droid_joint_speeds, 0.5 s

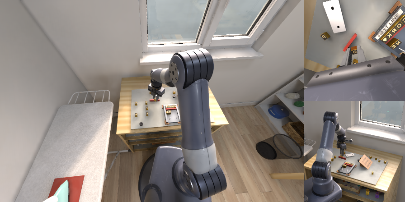R joints -32 48 79 0 52 52, 484 268 78, 0 1 -100, -34 -94 -1, 19. Torso joints 509. Base. Head 15 55. Camera 11 173 724, 55 15 -82, 26 -97 0

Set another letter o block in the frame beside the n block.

[0.35, -0.39, 0.71, 0.01, -0.31, 0.97, 0.91, 0.000, 0.000, 0.000, 0.000, 0.00, 0.00]
